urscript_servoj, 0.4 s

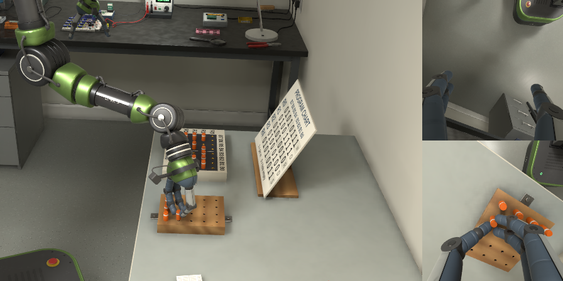R joints 44 3 79 -28 -51 -134, 377 -564 56, 0 0 -100, -20 98 0, 2, tips 0 -9 144, 12 12 146, -12 7 145. L joints 41 33 50 -27 -113 -45, 442 593 138, 0 0 -100, -100 0 0, 126, tips 0 75 145, 12 -74 147, -12 -74 147. Torso joints 845. Base. Camera -85 -1660 895, 39 79 -47, 91 -41 5
servoj([0.7728, 0.0567, 1.3737, -0.4819, -0.8823, -2.3450]) # right
rq_move(251) # right
set_thumb([0.000, -0.009, 0.144]) # right
set_index([0.012, 0.012, 0.146]) # right
set_middle([-0.012, 0.007, 0.145]) # right
servoj([0.7124, 0.5708, 0.8772, -0.4728, -1.9707, -0.7811]) # left
rq_move(0) # left
set_thumb([0.000, 0.075, 0.145]) # left
set_index([0.012, -0.074, 0.147]) # left
set_middle([-0.012, -0.074, 0.147]) # left
set_torso([0.845])
set_base([0.000, 0.000, 0.0000])

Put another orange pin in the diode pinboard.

servoj([0.7013, 0.0359, 1.5452, -0.4730, -1.0485, -2.3527]) # right
rq_move(255) # right
set_thumb([0.000, 0.011, 0.133]) # right
set_index([0.012, -0.008, 0.136]) # right
set_middle([-0.012, -0.007, 0.138]) # right
servoj([0.7123, 0.5718, 0.8751, -0.4726, -1.9700, -0.7806]) # left
set_base([0.000, 0.000, 0.0001])
